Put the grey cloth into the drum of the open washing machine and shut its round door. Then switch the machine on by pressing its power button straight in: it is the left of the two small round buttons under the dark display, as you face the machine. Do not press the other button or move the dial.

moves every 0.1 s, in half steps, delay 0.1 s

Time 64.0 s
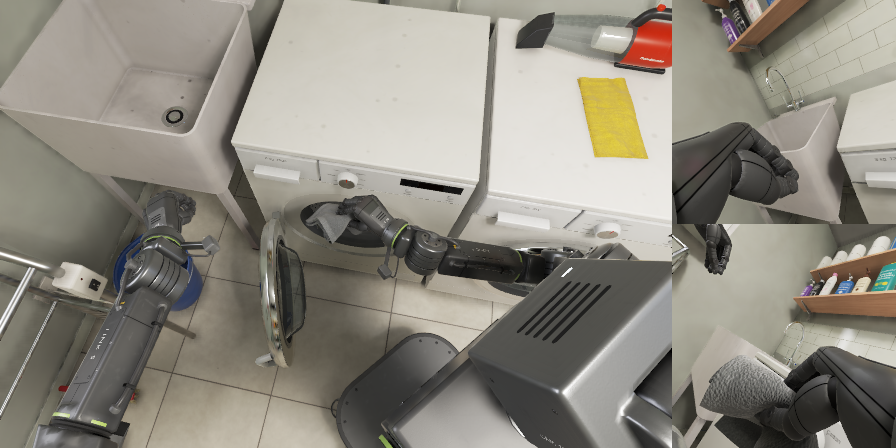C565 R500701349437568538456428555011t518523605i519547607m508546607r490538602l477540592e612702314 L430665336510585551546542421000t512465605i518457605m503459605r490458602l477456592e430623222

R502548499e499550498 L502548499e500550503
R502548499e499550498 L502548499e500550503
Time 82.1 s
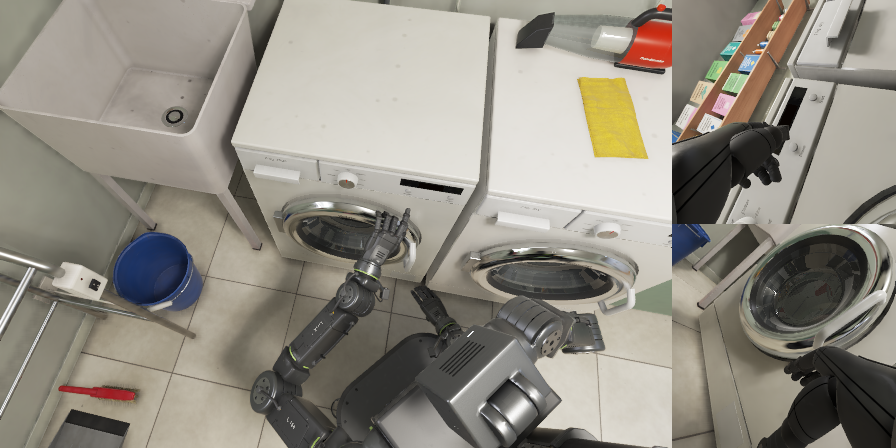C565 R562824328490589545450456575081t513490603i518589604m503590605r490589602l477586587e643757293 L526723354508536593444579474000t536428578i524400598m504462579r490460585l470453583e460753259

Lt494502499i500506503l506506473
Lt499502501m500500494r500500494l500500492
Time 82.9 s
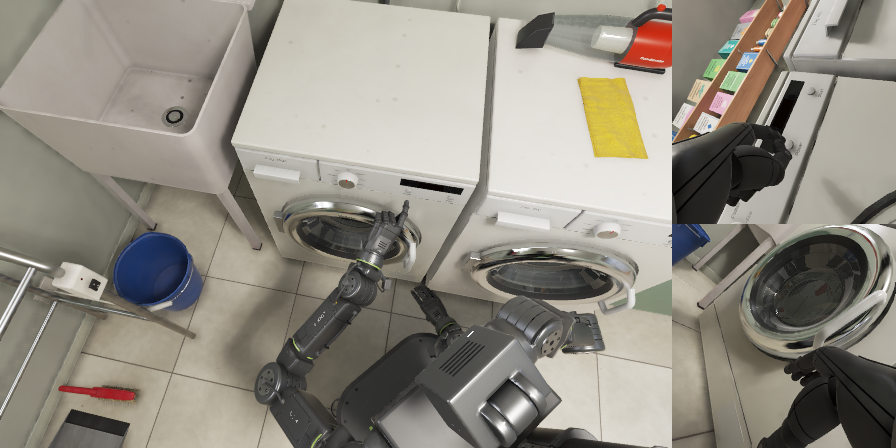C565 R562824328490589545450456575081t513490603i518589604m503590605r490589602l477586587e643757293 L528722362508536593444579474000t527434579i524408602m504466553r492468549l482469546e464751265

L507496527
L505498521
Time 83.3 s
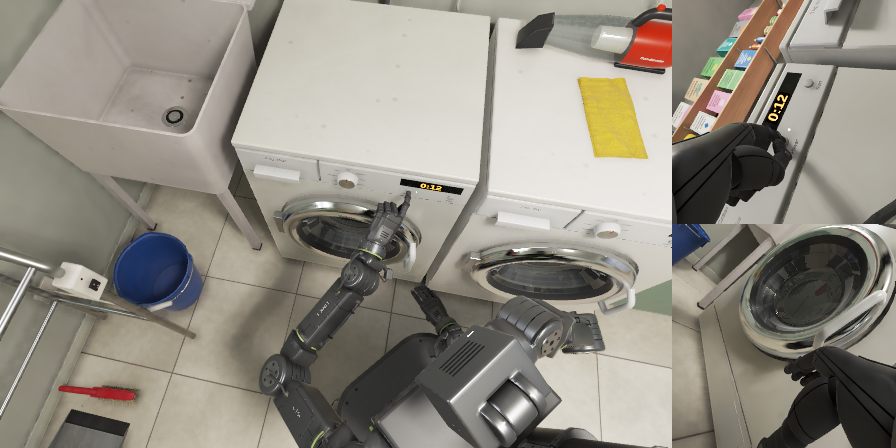C565 R562824328490589545450456575081t513490603i518589604m503590605r490589602l477586587e643757293 L529722366509536593444579475000t527434579i524409602m504466553r492468549l482469546e465750267

L503500510
R500500500
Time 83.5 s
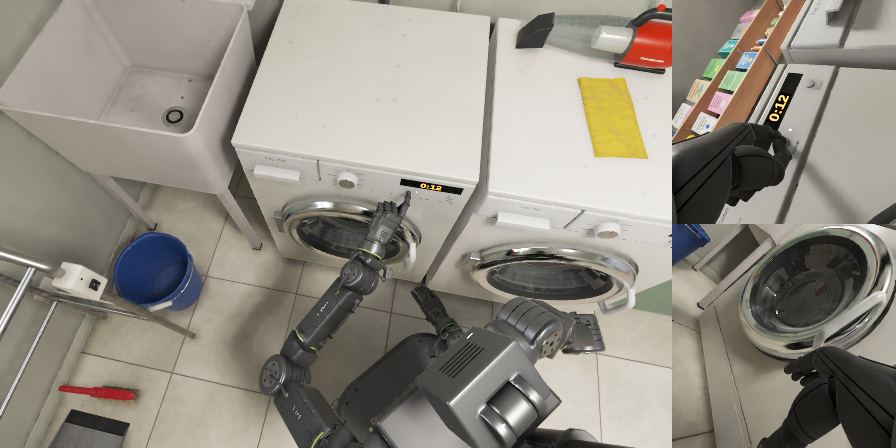C565 R562824328490589545449456574081t513490603i518589604m503590605r490589602l477586587e643757293 L529722366509535593444579476000t527434579i525409602m504466553r492468549l482469546e465750268

Li498497499
hold
L500502507
L498502494i498495498
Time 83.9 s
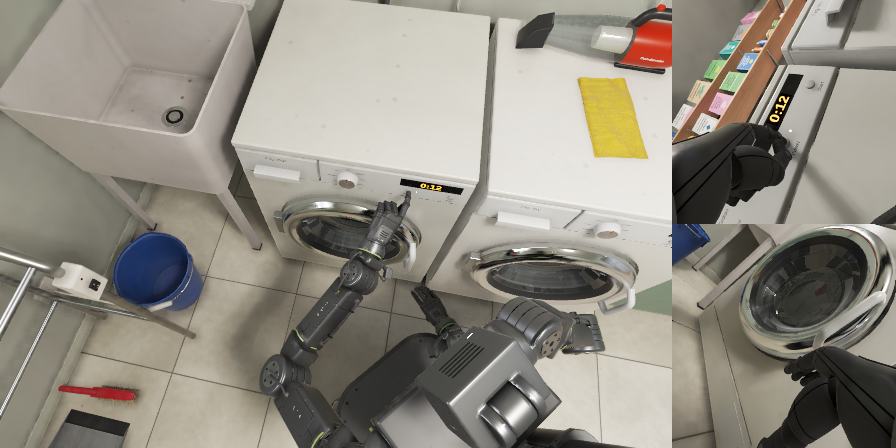C565 R562824328490589545450456574081t513490603i518589604m503590605r490589602l477586587e643757293 L529721366510534593444580477000t527434579i525410603m504466553r492468549l482469546e466750268

L494502477
L490500451
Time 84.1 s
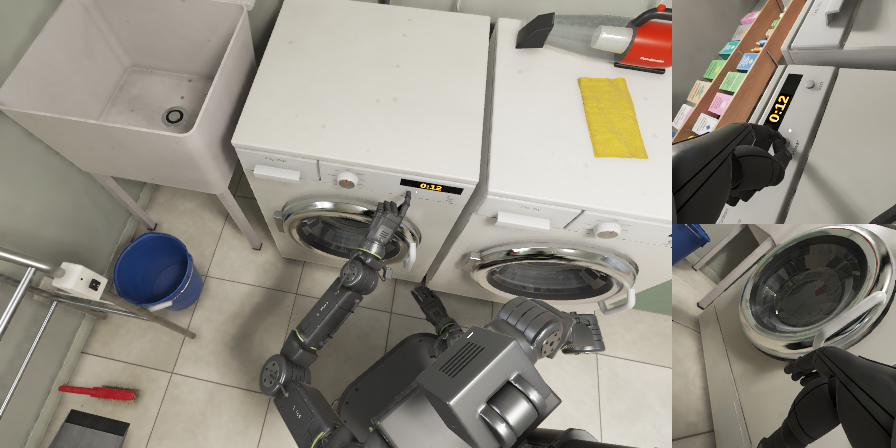C565 R562824328490589545450456575081t513490603i518589604m503590605r490589602l477586587e643757293 L529722366510534593444579476000t527434579i524409602m504466553r492468549l482469546e465750267

L485498430i500499500
L482498419i501501501
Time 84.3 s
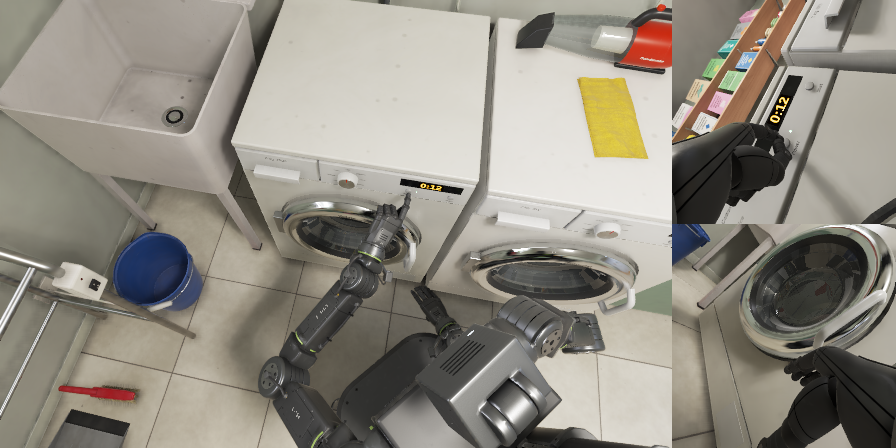C565 R562824328490589545450457575081t513490603i518589604m503590605r490589602l477586587e643757293 L528722361508536593444579475000t527434579i523406601m504466553r492468549l482469546e463752263

R502498499 L483500421i501502501
L487500433
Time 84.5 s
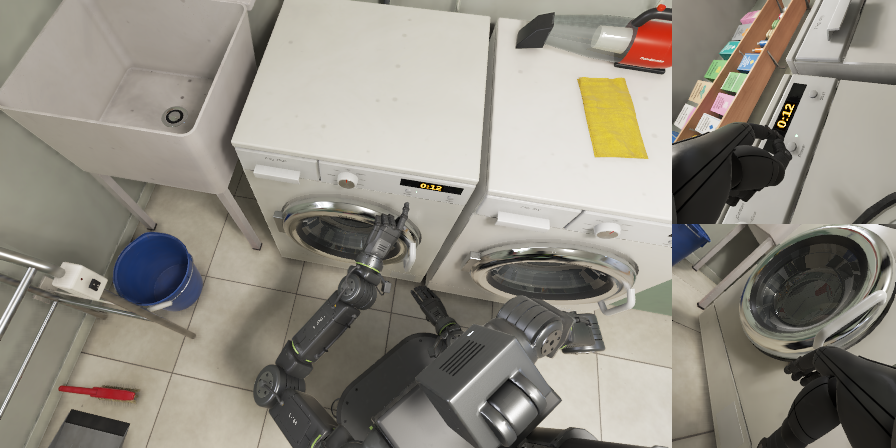C565 R562824328490589545450456575081t513490603i518589604m503590605r490589602l477586587e643757293 L527722356508536593444579475000t527434579i523405601m504466553r492468549l482469546e461753260

L491500450
L495500472
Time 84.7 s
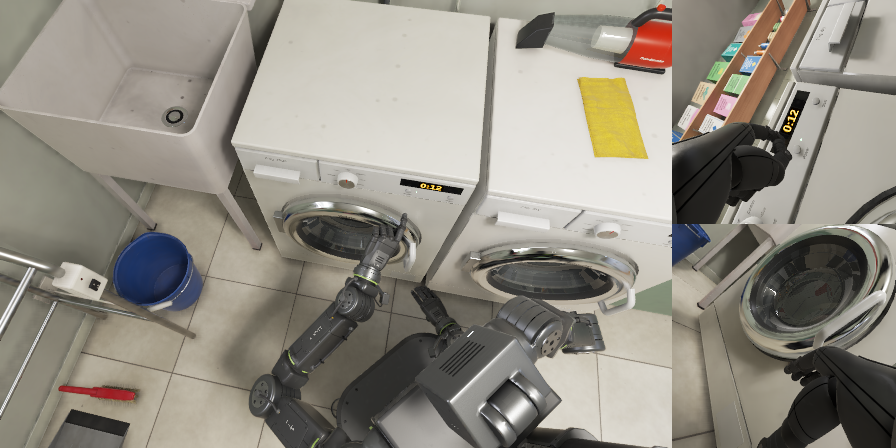C565 R562824328490589545449456575081t513490603i518589604m503590605r490589602l477586587e643757293 L525722350508536593444579474000t527434579i524407602m504466553r492468549l482469546e459754256

hold
R499500498 L499498496
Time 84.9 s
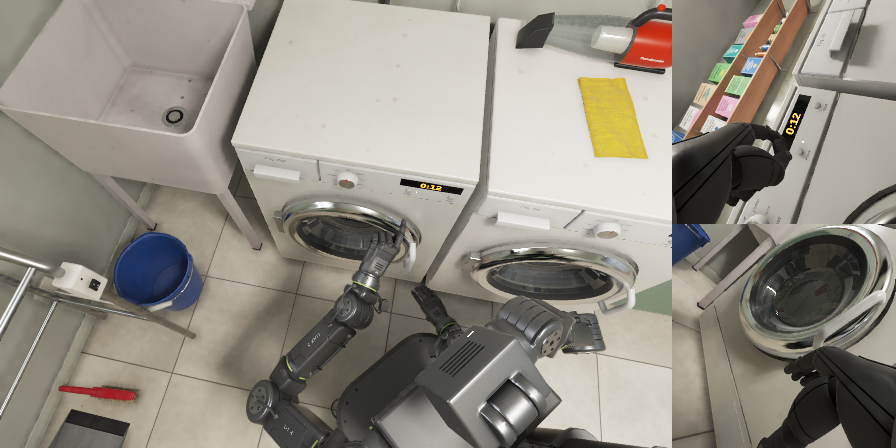C565 R562824328490589545450456575081t513490603i518589604m503590605r490589602l477586587e643757293 L525722346508536593444579474000t527434579i524407602m504466553r492468549l482469546e458754253

hold
hold
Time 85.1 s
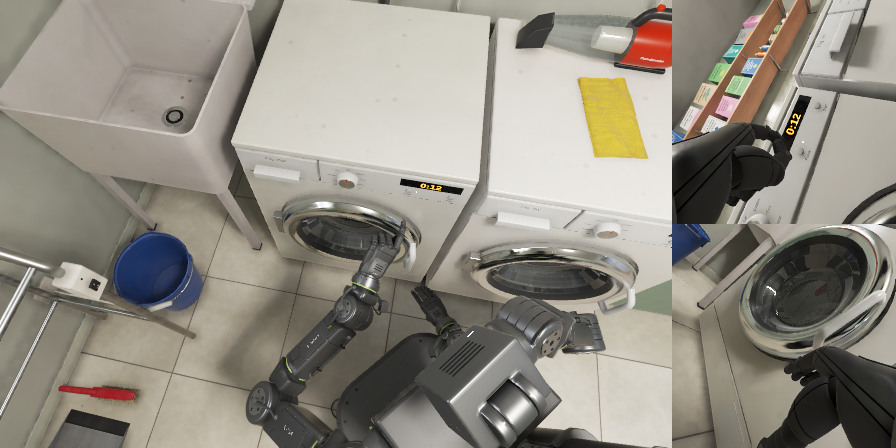C565 R562824328490589545450456575081t513490603i518589604m503590605r490589602l477586587e643757293 L525722346508536593444579474000t527434579i524407602m504466553r492468549l482469546e458754253

hold
hold
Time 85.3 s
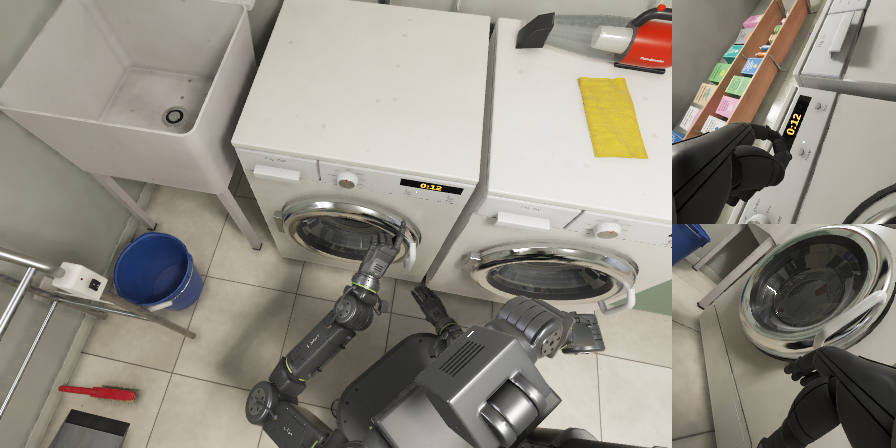C565 R562824328490589545450456575081t513490603i518589604m503590605r490589602l477586587e643757293 L525722346508536593444579474000t527434579i524407602m504466553r492468549l482469546e458754253

hold
hold
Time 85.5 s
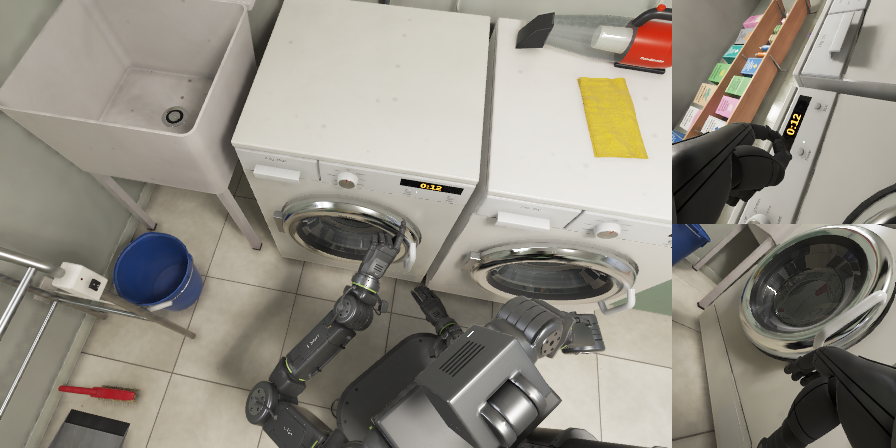C565 R562824328490589545450456575081t513490603i518589604m503590605r490589602l477586587e643757293 L525722346508536593444579474000t527434579i524407602m504466553r492468549l482469546e458754253

hold
hold
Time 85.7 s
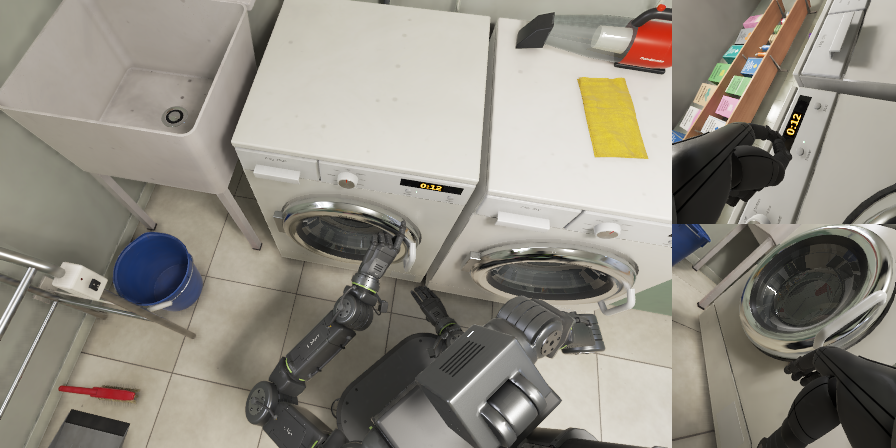C565 R562824328490589545450456575081t513490603i518589604m503590605r490589602l477586587e643757293 L525722346508536593444579474000t527434579i524407602m504466553r492468549l482469546e458754253

done
